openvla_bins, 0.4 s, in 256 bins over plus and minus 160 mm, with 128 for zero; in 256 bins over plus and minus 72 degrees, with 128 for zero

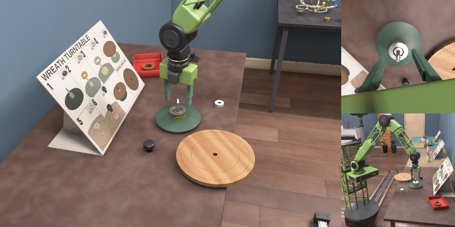R 26 -43 1099, 1 79 62, 89 28 -37, 67. Base. Camera 702, -3 -80 -60

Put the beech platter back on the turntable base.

154 103 137 143 112 137 88 128 128 128
